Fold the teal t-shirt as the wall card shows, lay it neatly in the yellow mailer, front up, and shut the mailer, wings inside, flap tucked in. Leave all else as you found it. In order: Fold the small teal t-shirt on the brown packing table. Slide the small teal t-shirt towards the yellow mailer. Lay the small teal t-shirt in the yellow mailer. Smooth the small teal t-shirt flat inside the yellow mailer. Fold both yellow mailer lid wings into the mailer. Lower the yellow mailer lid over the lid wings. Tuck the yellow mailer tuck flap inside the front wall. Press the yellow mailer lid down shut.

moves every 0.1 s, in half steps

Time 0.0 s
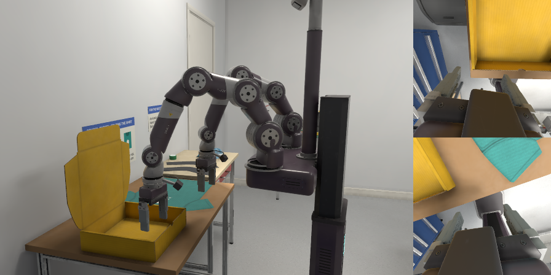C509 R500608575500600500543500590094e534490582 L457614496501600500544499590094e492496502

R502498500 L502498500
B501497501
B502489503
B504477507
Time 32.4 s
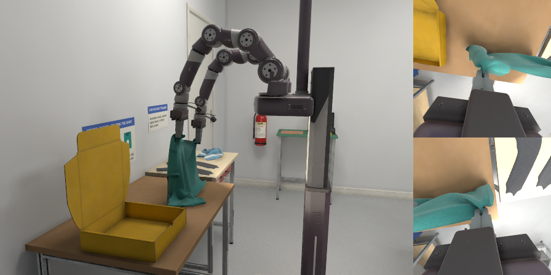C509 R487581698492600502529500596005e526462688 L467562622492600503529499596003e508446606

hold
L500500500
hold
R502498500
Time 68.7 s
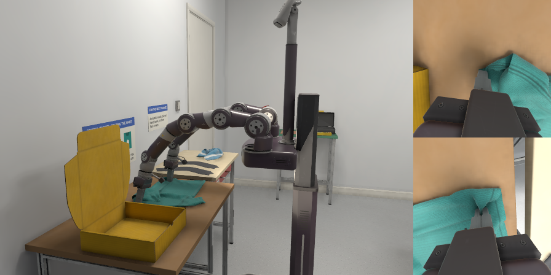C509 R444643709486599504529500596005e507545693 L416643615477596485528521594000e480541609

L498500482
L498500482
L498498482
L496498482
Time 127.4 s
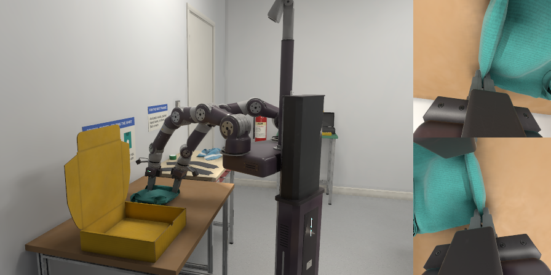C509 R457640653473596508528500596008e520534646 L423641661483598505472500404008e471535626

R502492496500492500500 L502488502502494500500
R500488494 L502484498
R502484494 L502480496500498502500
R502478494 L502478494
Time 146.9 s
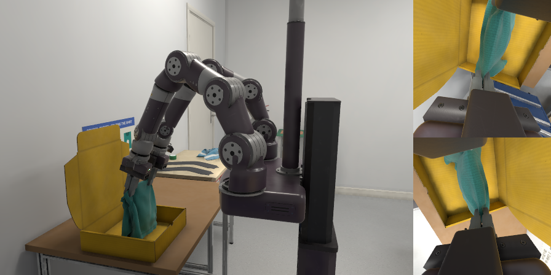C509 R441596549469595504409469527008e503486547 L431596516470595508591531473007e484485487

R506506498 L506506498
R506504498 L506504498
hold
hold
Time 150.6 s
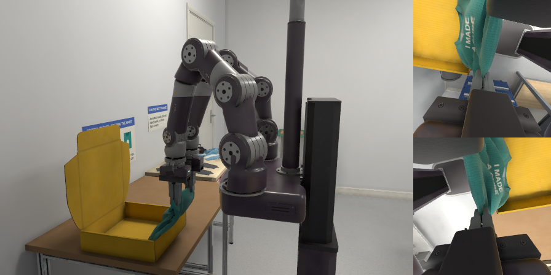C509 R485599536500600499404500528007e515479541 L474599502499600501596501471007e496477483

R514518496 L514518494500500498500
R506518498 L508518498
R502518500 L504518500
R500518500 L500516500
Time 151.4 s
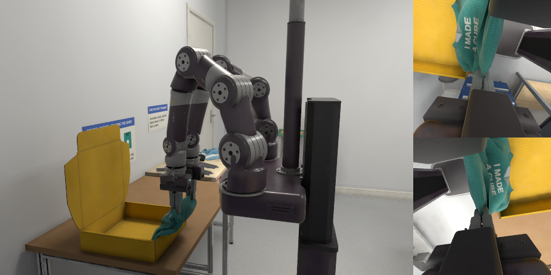C509 R485606535500600499404501528007e510484540 L474607502500600500596500471007e491482487

R498506502 L498506500
hold
hold
hold
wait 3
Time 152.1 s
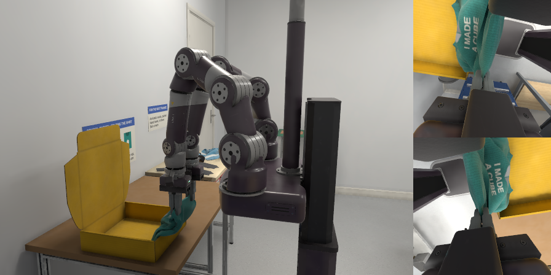C509 R484607536500600499404501528007e509484540 L474607502500600501596500471007e490483488

R500496498502500500500 L500494500
R498492498 L500490502498500500500
R496488500 L498486502
R494484502 L494484502
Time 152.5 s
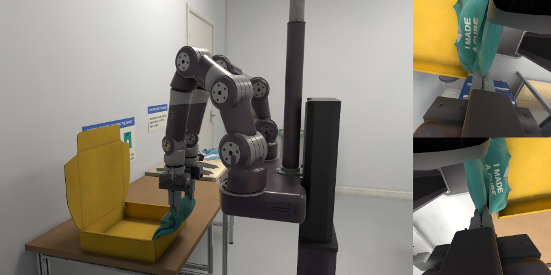C509 R483605536500600500404500528007e509484540 L473605502500600500596500471007e491482487

R492482504 L492484504
R488480504 L488482504
R486482504 L486484504
R486484504 L486488504
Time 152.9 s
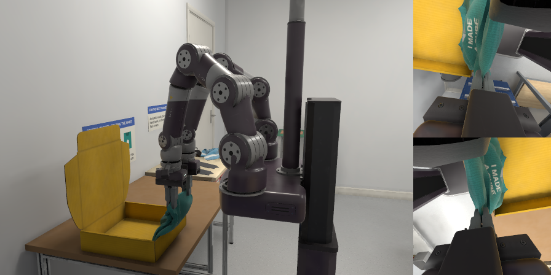C509 R480601537500600500404500528007e511482541 L470602503500600500596500471007e492480486

R486490504 L486494504
R484494504 L486496504
R482498504 L484500506
R482500506 L480502506
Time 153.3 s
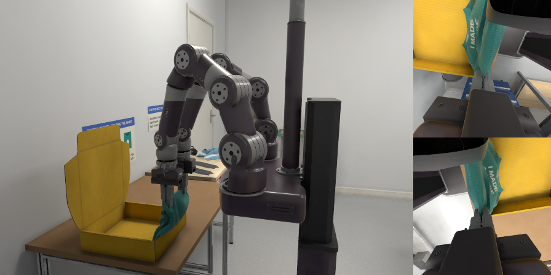C509 R476601538500600500404500528007e510482542 L466602504500600500596499471007e490481486

R482500506 L480504506
R482500506 L482502506
R484502504 L486504504500498502500
R488504504 L488506504
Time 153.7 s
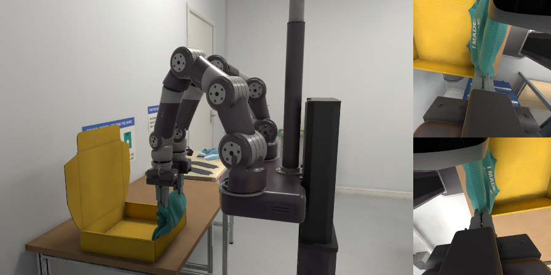C509 R472601539500600500404500528007e507483543 L462603505500600500596500472007e487483487

R490506504 L490510504
R492510504 L490514502
R492516502 L490518502
R492518502 L492520502
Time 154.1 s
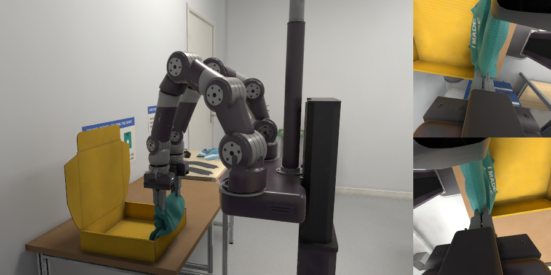C509 R470604540501600500404500528007e504486543 L460607506500600500596500472007e484486488

R496518502 L496520502
R498516500 L498516500
R500512500 L500512500
R500506500 L500508500
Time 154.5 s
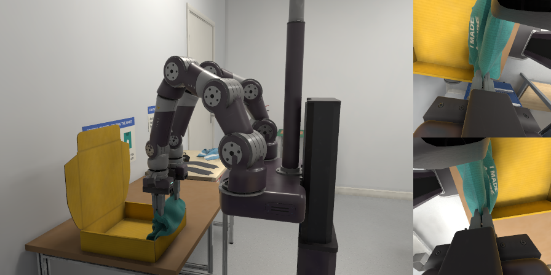C509 R469608540500600500404500528007e502488543 L459611506500600500596500472007e482489490

R502502500 L502504500
hold
hold
hold
R502492498500502502500 L502494500500502500500
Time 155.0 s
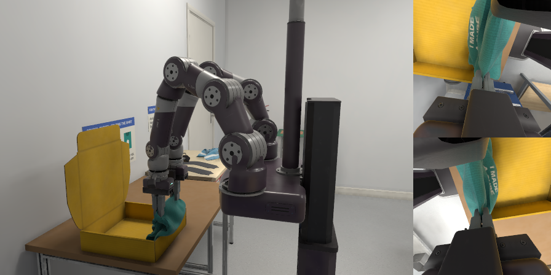C509 R469608540500600500404500528007e501489543 L459611506500600500596500472007e482489490

R500486498 L502490500502502500500
R500482500 L502484500
R502478500500500502500 L500478500500500502500
R500474500 L500474500500500504500
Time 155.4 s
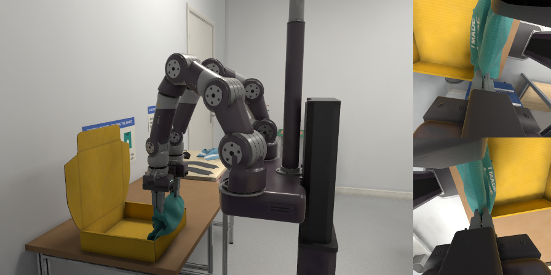C509 R469604540498600500404498529007e504486543 L459607506499600500596502471007e483487489

R498470502502500504500 L500470500502500504500
R498468502502500504500 L498466502502500504500
R498464502500500506500 L496464502500500504500
R494460502500500506500 L494462502502500506500
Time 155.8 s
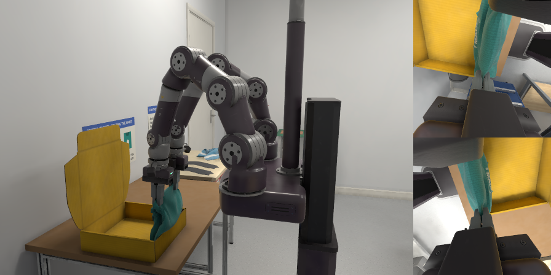C509 R468597541494600501405494529007e509482544 L458600507495600502596505471007e487482486

R492458502502500506500 L492458504502500508500
R492460502502500508500 L492460502502500508500
R490460504502498508500 L490460502502500508500
R486458506500500508500 L486458506502498508500
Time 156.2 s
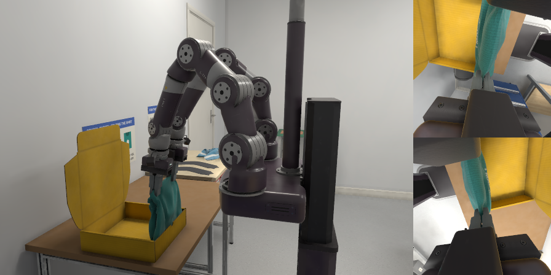C509 R465588541488599502405488529007e515477544 L455591508489599504595512471007e493477482

R480458506500500510500 L482458508502500510500
R476460508502500512500 L476458508502500510500
R472460510502500512500 L472458508502500512500
R470462510502500512500 L468462510502500512500
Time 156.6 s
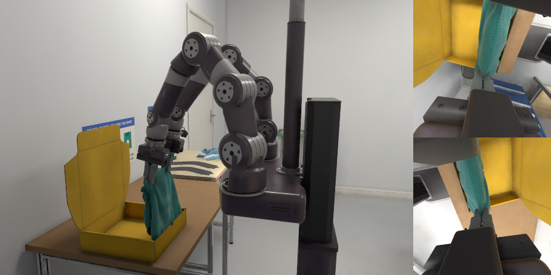C509 R459580543480598502406480529007e519474545 L449583510481598505594520471007e497474479

R466468510502498514500 L466470510502500512500
R466478512502498514500 L466480512502498512500
R466488512502500512500 L466488512502498514500
R464494512502500512500 L464492512502500512500
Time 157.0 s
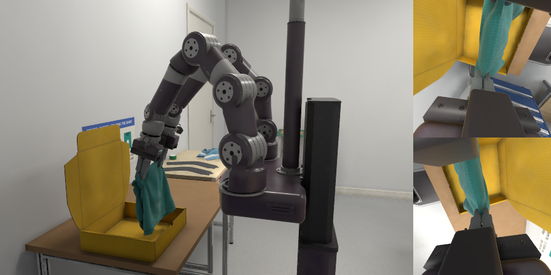C509 R451576546471596503408471528007e520473546 L441579512472596506592528472007e497474479

R460496512502500512500 L462496512504500512500
R458498514502500512500 L458498512504500512500
R458498514502500512500 L456498514502500512500
R456496514504500512500 L456496514502500512500
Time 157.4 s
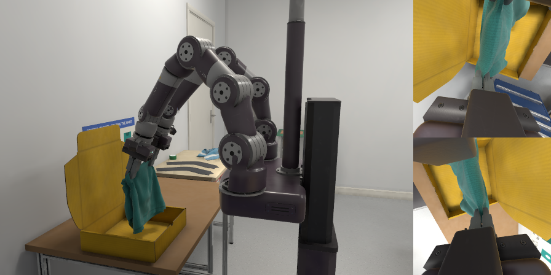C509 R442576549464593505411464527007e516476547 L431579515465593508589536473007e493476481

R456496516504500512500 L456496514504500512500
R456498514502500512500 L456498514504500512500
R456498514502500510500 L456498514502500512500
R456496514502500510500 L458496514502500510500
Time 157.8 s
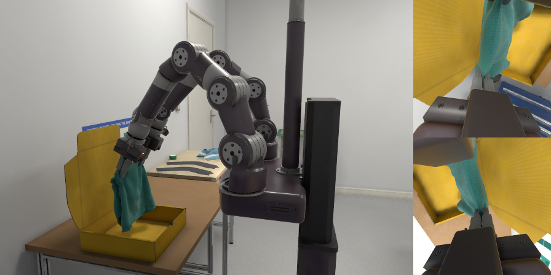C509 R432576552457590506414457526007e510479548 L422579519458590510586543474007e489479483

R460498512504500510500 L460496512502500510500
R466500512504500510500 L464498510502498510500
R468502510502500510500 L466502510502498508500
R470504510502500508500 L470506510500500508500
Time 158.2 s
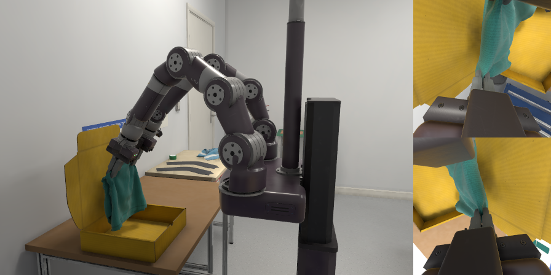C509 R423576555452587508416451525007e506482549 L413580521453588510584548475007e485483485

R474508508502500506500 L474508508500500508500
R478510506502500506500 L480510506502500506500
R484510506502500506500 L482510506502500506500
R488510504 L486508504
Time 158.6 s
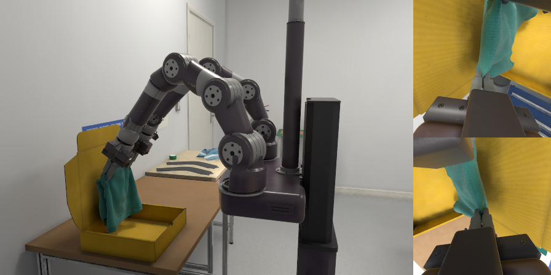C509 R419579556449586509418449525007e502485549 L408583523450586511582551475007e482487487

R488506504500500504500 L490506504500498504500
R492504504 L492504502
R496504502502500502500 L494502502500500502500
L498500500
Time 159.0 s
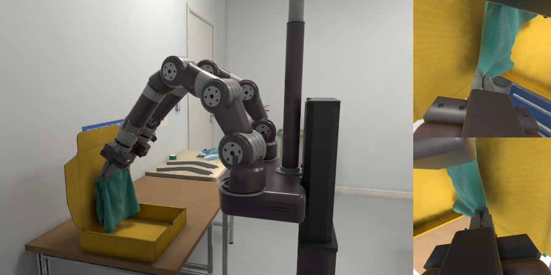C509 R416581557448585509419447524007e500487550 L406584523448585510582552476007e480489488

L502500498500500502500
hold
L502496500
hold
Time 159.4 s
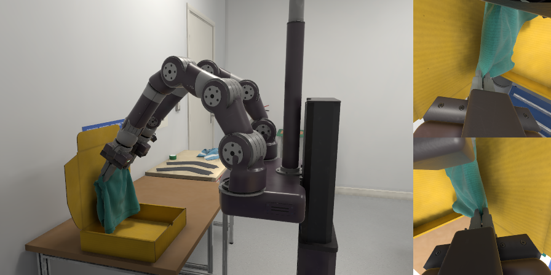C509 R417581557448585509419447524007e500487549 L406584523448585510581553476007e480489488

hold
hold
hold
hold
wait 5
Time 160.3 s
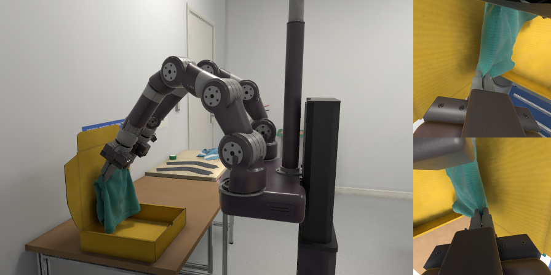C509 R417581557448585509419447524007e500487549 L406584523448585510581553476007e480489488

R500502498 L502502500
R498504498498498502500 L500504500
R498508498 L498508498
R498512498500500502500 L498512496
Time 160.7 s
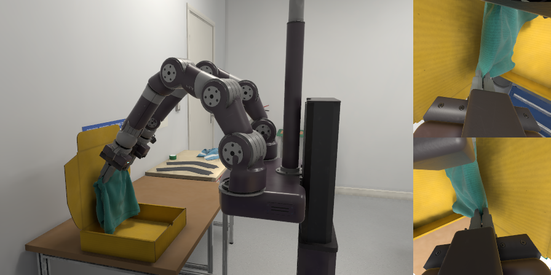C509 R416582556447585508419447524007e500488550 L406586523448585510581553476007e480490488

R500516496 L500516496
R502518496 L500518496
R504520496500500500500 L504520494
R510522494500500498500 L512522492500500498500
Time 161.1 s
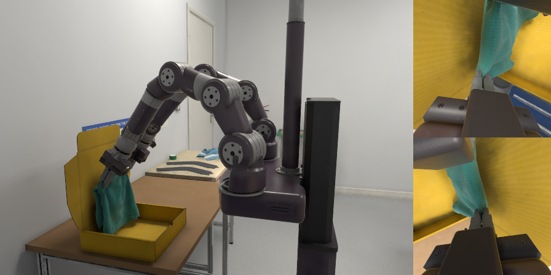C509 R416587556448585508419447524007e498491549 L406591522448585510581553475007e479493488

R532526488498500492500 L530524488500500492500
R550526482498500488500 L550526482498502488500
R558524481498502486500 L558524481496502486500
R560524481498502486500 L560524481496500484500
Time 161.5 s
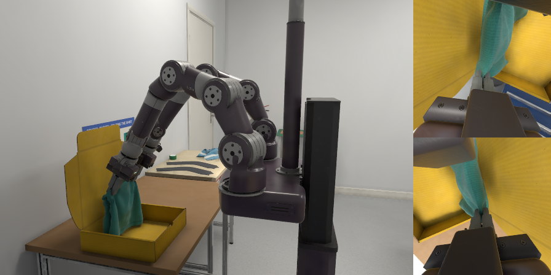C509 R426593552455589507414455526007e499490548 L416596518456589509586545474007e480492488

R552524482498500486500 L554522485498500486500
R544522486498500486500 L546522488498502488500
R542522488498500486500 L542522488498502488500
R542522488496500488500 L542522488498500486500
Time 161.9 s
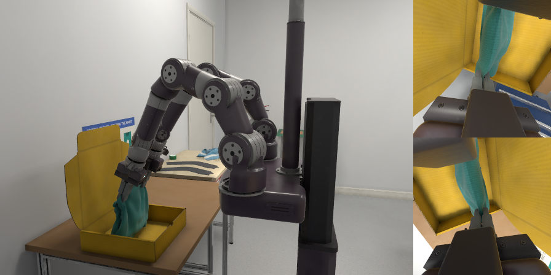C509 R436598549465593506410464527007e500490547 L426601516465593508589536473006e480490488

R540522488496500490500 L540518488498500488500
R538520488498500488500 L540518488496500488500
R540520488498500488500 L540518488496500488500
R538520488498500490500 L538518488498500488500
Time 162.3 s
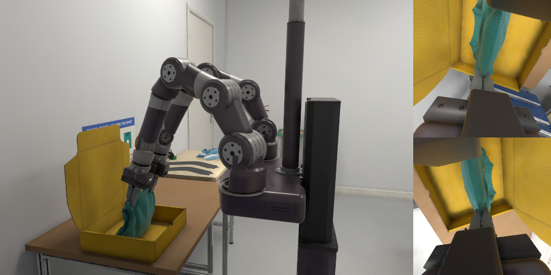C509 R444603547472596504408472527007e499490546 L434605513473596506592528472006e480490489

R538522488498500490500 L538518488498500490500
R538520486498500488500 L538518488498500490500
R538520488498502488500 L540516488498502490500
R536520488498500490500 L538514488498502490500
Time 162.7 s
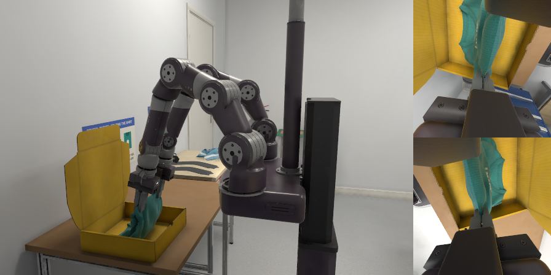C509 R451608544480598503406480528007e499491545 L442609511480598505594520471006e479490490

R534518490498500490500 L534514490500500490500
R532516490498500492500 L532514492500500490500
R526514492498500494500 L528510492498500492500
R522510494500500494500 L522506492498500494500
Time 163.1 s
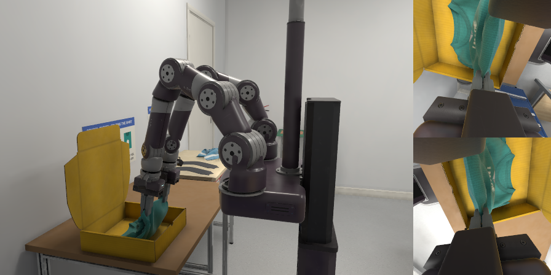C509 R457611543485599502405485528007e498492544 L447611509486599504595514471006e479490491

R518508494500500494500 L518506494
R514506496 L514504496500500496500
R508502498
hold
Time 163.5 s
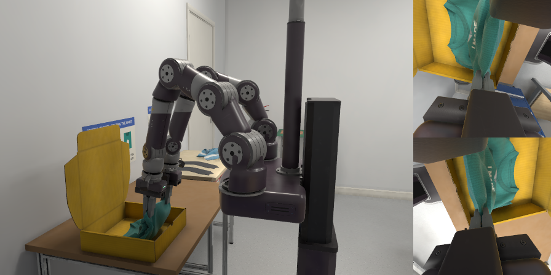C509 R459612542487599502405487528007e498493543 L449612508488599504595512471006e478490491

hold
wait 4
R506500500500500498500 L506500498
R512502498500500494500 L510502496498498498500
R518504496500500494500 L516504496498498496500
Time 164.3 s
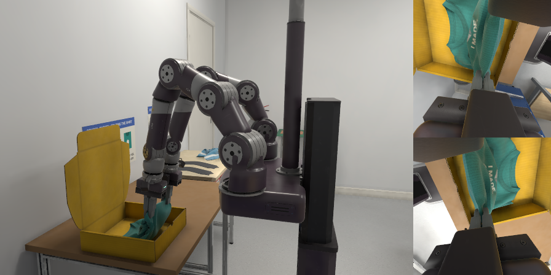C509 R460613542489599502405489528007e497493543 L450613508489599503595512472006e478490491

R522504494500500494500 L522506494498500494500
R524504494498500494500 L524506494498500494500
R524506494498500492500 L526506494498500494500
R526508494 L526508492498500494500
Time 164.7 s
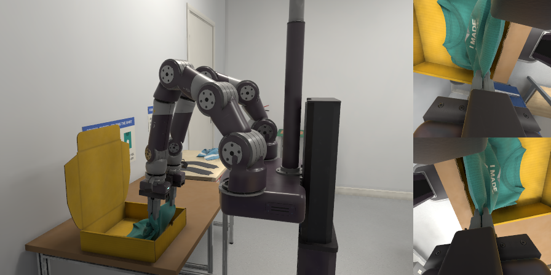C509 R465614541494600501404493528007e497493543 L455614507493600502596507472006e478491492

R526506492500500494500 L526508492498500494500
R524504492500500494500 L526506494498500494500
R524506494498500494500 L526506494
R526506494 L524506494500500496500
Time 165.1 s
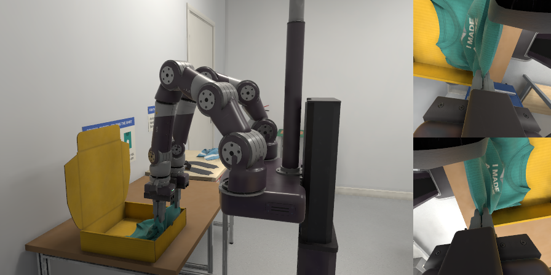C509 R470616539497600501404497528007e497493542 L460616505497600500596503472006e478491493

R526506494500500496500 L524504494500500496500
R522504494500500496500 L524504494498500496500
R522504494 L522504494
R518504496498500498500 L518504496500500498500
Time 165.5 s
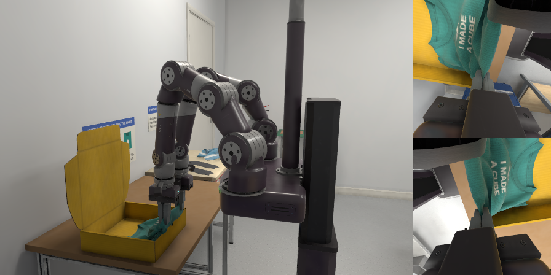C509 R475617538499600500404499529007e498494541 L464617504499600500596501472006e479492494

R514502496498500498509 L514502496500500498509
R510498496 L510500496
R508496496500500500512 L508498498500500500512
R508496498 L508496498
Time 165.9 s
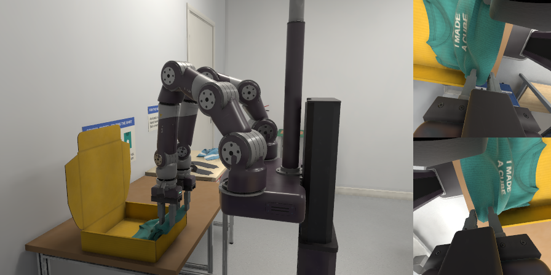C509 R477617538500600500404500529028e498493540 L466617504500600500596500472027e479492494

R508494498500500500506 L508494498500500500506
R508486498 L508488498
R506480498 L506480498
R504470498 L504468498
